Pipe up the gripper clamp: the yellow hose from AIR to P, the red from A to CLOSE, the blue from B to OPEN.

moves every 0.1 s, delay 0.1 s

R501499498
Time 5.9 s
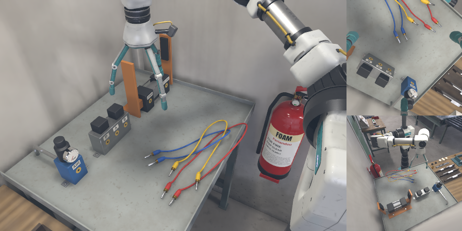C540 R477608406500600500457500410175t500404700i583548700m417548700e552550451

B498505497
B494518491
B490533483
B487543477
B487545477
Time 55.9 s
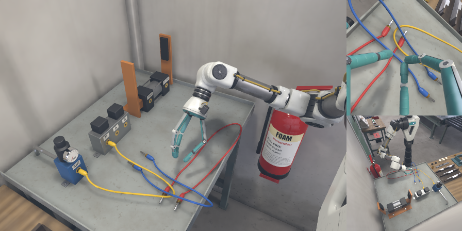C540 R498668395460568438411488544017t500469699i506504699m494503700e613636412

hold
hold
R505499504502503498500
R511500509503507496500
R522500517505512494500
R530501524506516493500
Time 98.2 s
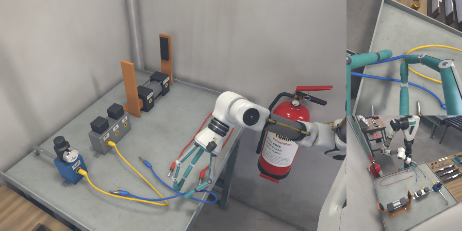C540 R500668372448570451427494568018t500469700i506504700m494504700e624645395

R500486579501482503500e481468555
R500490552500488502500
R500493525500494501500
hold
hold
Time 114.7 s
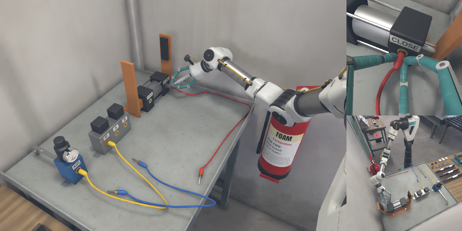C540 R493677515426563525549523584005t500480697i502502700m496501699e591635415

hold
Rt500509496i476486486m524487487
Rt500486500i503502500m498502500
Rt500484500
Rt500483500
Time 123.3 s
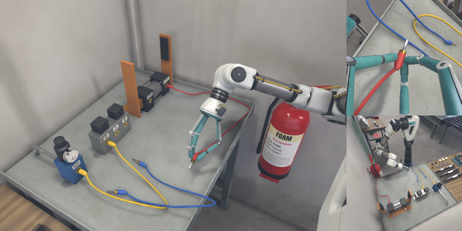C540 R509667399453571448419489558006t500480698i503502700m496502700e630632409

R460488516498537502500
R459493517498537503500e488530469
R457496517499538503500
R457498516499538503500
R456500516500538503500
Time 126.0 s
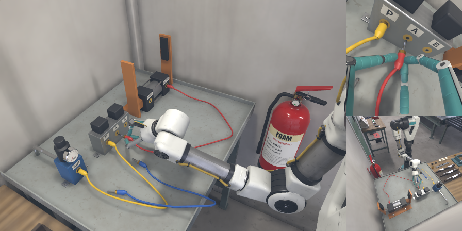C540 R453677428441564549556489582006t500480698i503502700m496503700e572659354

R494498503500502500500
R494498503
R494498502
hold
hold
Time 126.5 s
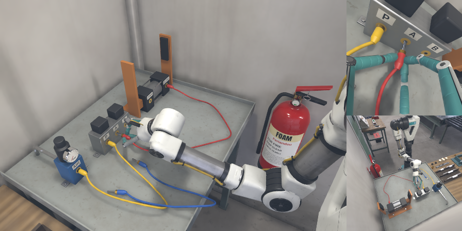C540 R451676430442564550558489581006t500480698i503502700m496503700e570658354

R500499499
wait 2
R498499500
R495499502t500537484i451472464m548472465
R493498503t500539483i449470461m550470462
R492498504t500539482i448470460m551470461
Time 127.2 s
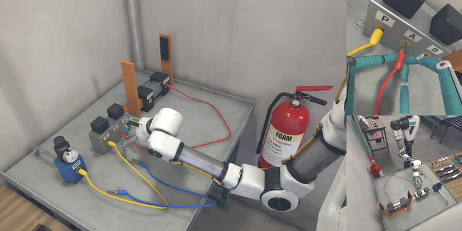C540 R450677430442564550558489581005t500481697i503502700m497503699e569658355

R492498503
R492498504
R492499504499500501500
R494499503498500501500
R494499504495500503500
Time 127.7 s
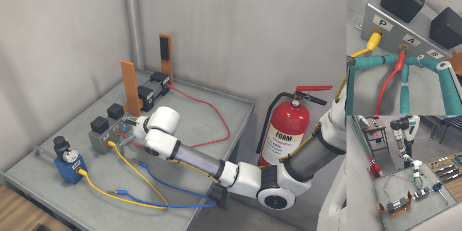C540 R448677432442565549558490581005t500482696i502503700m496504700e566657356

R493499505493500505500
R493499506489500507500t500537484
R493499507487500509500e498498510
R493500507485500510500e499498512
R493500508485500510500
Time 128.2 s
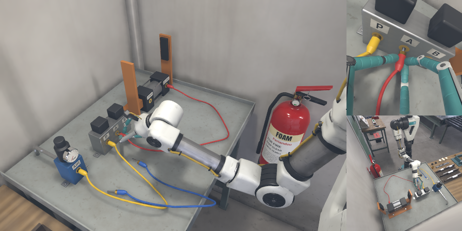C540 R447677432437566540558506582005t500483696i502503699m496504700e566657358

R492500508486500509500t500538484
R490500508489501507500
R491500507
R491499506
R492499505499500501500
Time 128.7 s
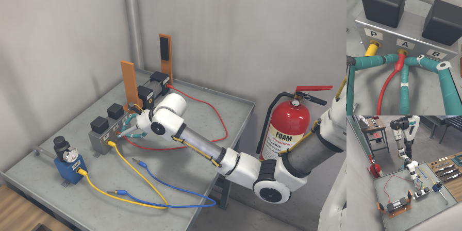C540 R445677433431566530557522579005t500483696i502504699m496504700e565656361

R493499504
hold
hold
R497500502
R501500500
R503500500
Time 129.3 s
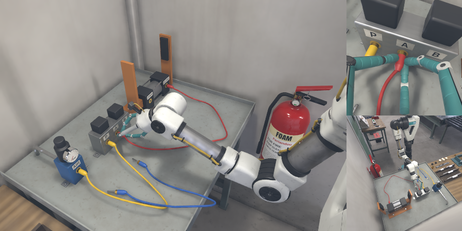C540 R445677433431566530556523579005t500482696i502503699m496504700e566656361

R503500500
R503500500
Rt500538483
hold
hold
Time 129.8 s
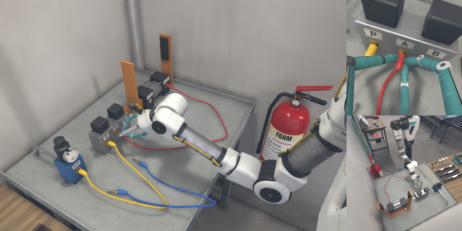C540 R446677433431565530556523579005t500482696i502503700m496503700e566657360

Rt500489500i503500500m498500500
Rt500483500
Rt500483500m499501500
Rt500491501i501501500
Rt500502502
Rt500505503
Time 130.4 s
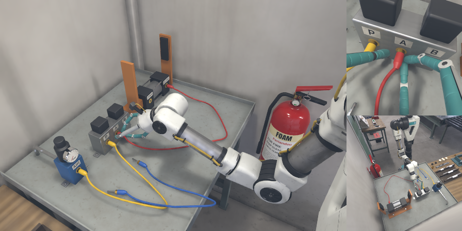C540 R446678434431566530556523579020t500464696i506503700m494503700e567657360

hold
hold
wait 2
R506492496
R512484492
R523473484
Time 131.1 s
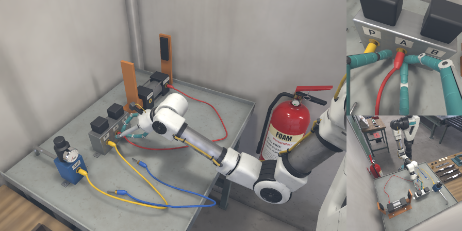C540 R447677433431566530556523579017t500469699i506503700m494504700e567657359

R532465474m501499499e518507487
R539466461501500499500e524509477
R543471450502500498500e528509469
R543478441504501493500e526507462
R542483437507501489500
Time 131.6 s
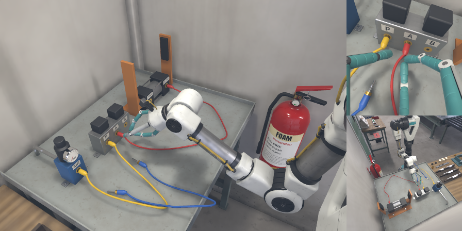C540 R460665421432566531557521580017t500469699i506503700m495503699e576660350

R540488435510502484500
R537494437512502482500
R528506448512502482500e512500472
R518518463510502483500e511500483
R508524480507501487500e507500494
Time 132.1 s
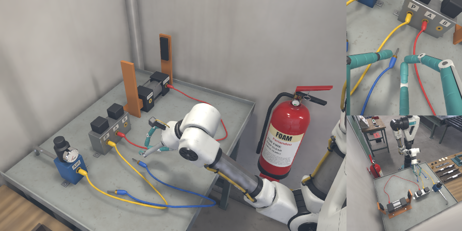C540 R476664398447573542560498580017t500469699i506503700m495503699e583661336

R501522492505501492500e504500499
R499515498
hold
hold
hold
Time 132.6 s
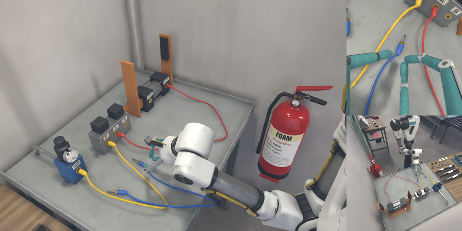C540 R477671396454575547561488578017t500469699i506503700m495503699e584661335

hold
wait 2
R497503502501499501500
R493509507501498502500
R489515512502497503500
R487519515503495505500
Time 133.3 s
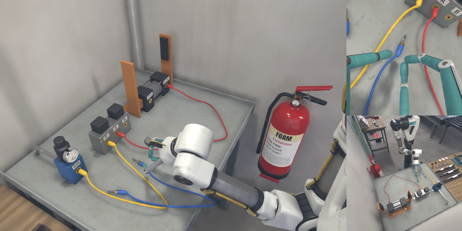C540 R476673397453575547560488579017t500469699i506503700m495503699e585661337

R486522516504495505500
R486524517504494506500
R488524514503495505500e514502517
R491523510502496504500e513502514
R494519506e509501509
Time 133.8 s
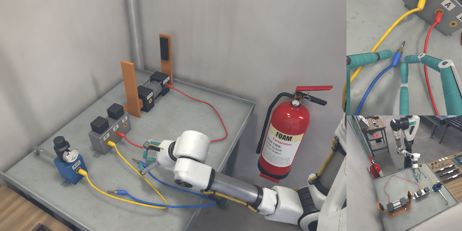C540 R470682404445569547555488583017t500469699i506503700m495503699e590662343

R497515502e506501505
hold
R500504499
hold
Rm499500501
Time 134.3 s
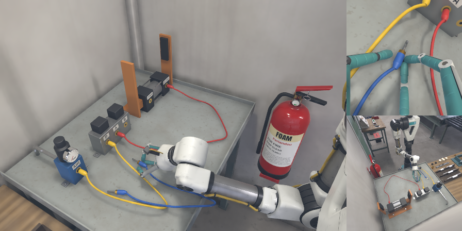C540 R468686405443568546554489583017t500469699i506503700m495503699e592662344

Rt500500501
hold
Rt500505500i495498500m504497500
R501501499t500506500
Rt500506499i494497499m505497499
R501501499t500506500i493497499m505497500
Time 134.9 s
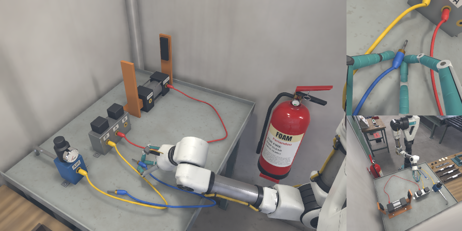C540 R469687405443568546554489583011t500474700i506502701m496502700e592662344

Rt500506500
Rt500510497i483492492m514492493
Rt500521492i470485482m527484483
Rt500530488i459479474m538478475
Rm537479476
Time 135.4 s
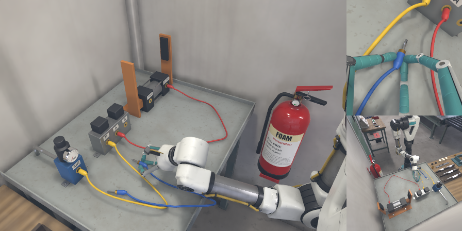C540 R469687405443568546554489583006t500478698i505501700m498501700e592662344

R500500499i460479475
Rt500520493i468484482m529483483
hold
Rt500523492i465482479m532481480
Rt500526491i461480477m535479478
Rt500528490i460479475m537478476
hold
R500499499
R501493500
R501485501
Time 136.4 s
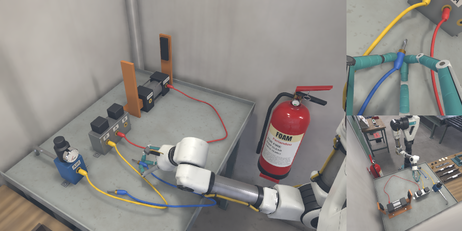C540 R469687405443568546554489583006t500479698i505501700m498501700e592662344

R502469503t500524492i463481479m533480480
R505455508t500519495i470485484m527484485e489499509
R512448521e489499519
R519449537t500519494e492499529
R527460553500501500500e500499537
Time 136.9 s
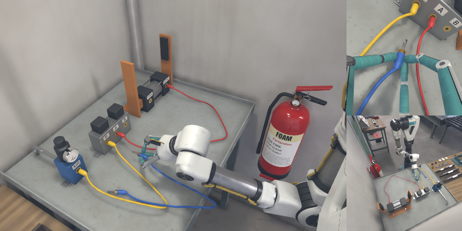C540 R471674409443568546554489583007t500478698i505500700m498501700e588662349

R533472564e508498542
R536483570e516497544
R538490573501501500500e521495545
R537494575e523493544
R537498575501501500500e523492544
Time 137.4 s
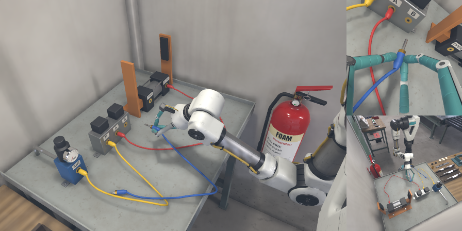C540 R482665433444568547555489583007t500478698i505500700m498501700e592661362

R534501576e521490543
R529505575500501500500e517488541
R516513570500502500500e508488537
R502522562e497489531
R485527548t500521493i468484482m529483483
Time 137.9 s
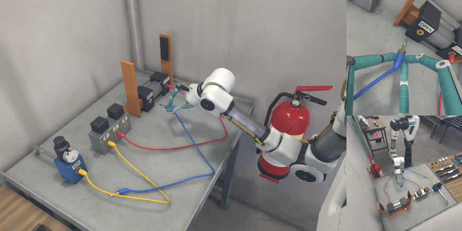C540 R494668466444568548556489582007t500478698i505500700m498501700e599656381

R475526534t500524492i465482480m532482481
R473518522t500527491i462480477m536480478
R477510513t500528490i460479475m537479476
R486504507t500525491i464481478m534481479
Rt500519494i470485484m527485485
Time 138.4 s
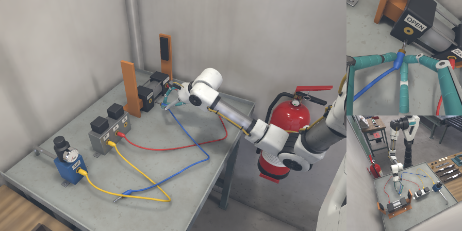C540 R486676478445568548557489581006t500479698i504500700m498501700e590654386

hold
hold
hold
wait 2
R499498499500499501500
R497497500500498501500
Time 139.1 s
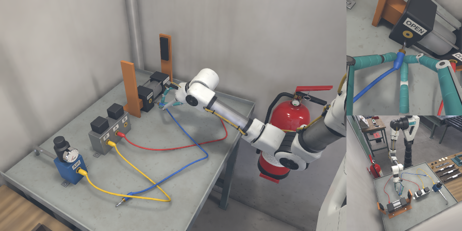C540 R485677479445568548557488581007t500478698i505501700m498501700e590654386

R496497502501497501500
R495497502
R495498502500498500500
R494498502
R494498503
